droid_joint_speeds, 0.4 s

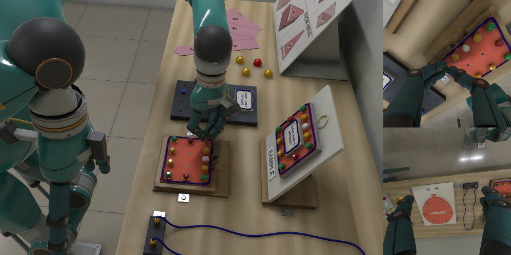R joints -44 107 100 107 114 -111 -57, 359 -415 264, 0 0 -100, 0 100 0, 126, tips 0 -75 146, 12 74 147, -12 74 147. L joints 110 34 -71 90 -92 93 -52, 491 -23 55, 1 1 -100, -67 -74 -1, 4, tips 0 11 146, 12 -9 147, -12 -12 147. Torso joints 385. Base. Camera 544 -755 744, -9 73 -68, 99 15 3

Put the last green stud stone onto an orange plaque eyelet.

[0.00, 0.00, 0.00, 0.00, 0.00, 0.00, 0.00, 0.00, 0.000, 0.000, 0.000, 0.000, 0.000, 0.000, 0.000, 0.000, 0.000, -0.02, -0.01, -0.02, -0.01, -0.02, -0.02, 0.00, 1.00, 0.000, 0.000, 0.000, 0.000, 0.000, 0.000, 0.000, 0.000, 0.000, 0.000, 0.000, 0.000, 0.000]
